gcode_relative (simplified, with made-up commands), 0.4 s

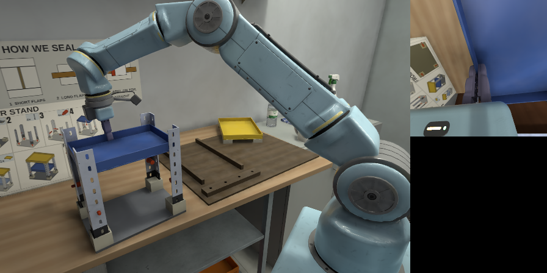R 675 90 220, -3 -8 -100, -94 33 0, 2. Base. Camera 90 480 480, 52 -77 -38, -83 -56 -1

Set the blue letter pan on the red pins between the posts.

G91 G1 X0.5 Y-0.1 Z-65.6 A0.0 B-0.2 C0.0 S0.0
